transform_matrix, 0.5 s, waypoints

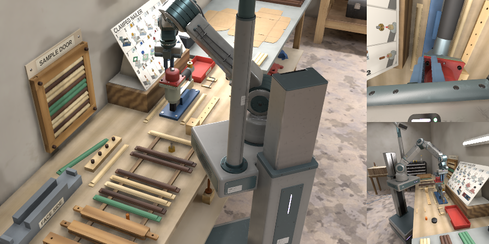R 542 191 190, 0 0 -100, -46 -89 0, 12. Base. Camera -1114 654 1179, 77 -24 -59, -31 -95 -1
matrix: 0.890 -0.455 -0.002 0.542 -0.455 -0.890 0.001 0.191 -0.002 0.000 -1.000 0.190; gripper: 0.012
base: 0.000 0.000 0.000

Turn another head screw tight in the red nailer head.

matrix: 0.790 0.613 -0.001 0.542 0.613 -0.790 -0.001 0.197 -0.002 0.000 -1.000 0.191
